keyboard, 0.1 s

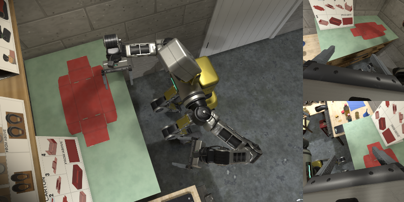R -167 1066 483, 10 75 -66, -98 -6 -21, 110. L 110 1135 175, -80 56 21, 24 -1 97, 110. Base. Camera 1464, -1 94 35, 100 1 0

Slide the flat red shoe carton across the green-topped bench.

L> d1 B 4 0 -1.1
